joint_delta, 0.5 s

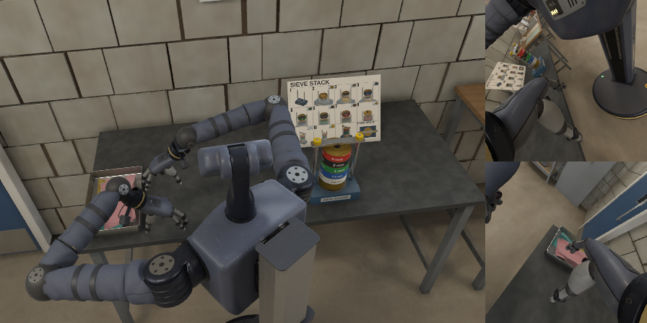R joints 98 38 -99 111 81 -48 22, 502 -28 218, 2 2 -100, 57 82 3, 96, tips 15 -12 123, 24 106 124, 6 106 125, -10 40 66, -22 39 60. L joints 77 46 -73 122 116 -76 -51, 334 78 218, -1 -2 -100, 57 82 -2, 96, tips 15 12 123, 24 -106 124, 7 -106 126, -10 -40 66, -21 -39 59. Torso joints 661. Base. Camera -488 446 1324, 55 -47 -69, -67 -74 -3

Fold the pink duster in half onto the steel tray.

R500500500501500500500500t500500500i500500500m500500500l500500500 L500500500501500500500500t500500500i500500500m500500500r500500499l500501500 B497500501
